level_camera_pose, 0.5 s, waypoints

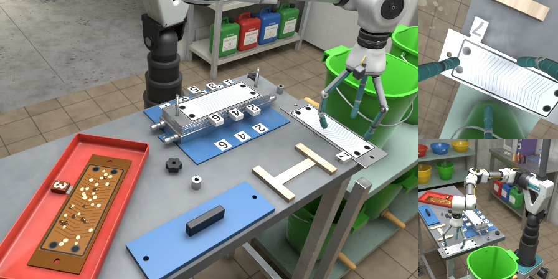R 374 539 743, 4 100 -7, -50 8 86, 100, tips 0 -56 199, 49 28 199, -49 28 200. Base. Camera 587, 4 63 77, 100 -7 0
R594635436504600493450508586100t500500500i500500500m500500500 B500500500

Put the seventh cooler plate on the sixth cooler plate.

R594643435504600493450509586101i500501500
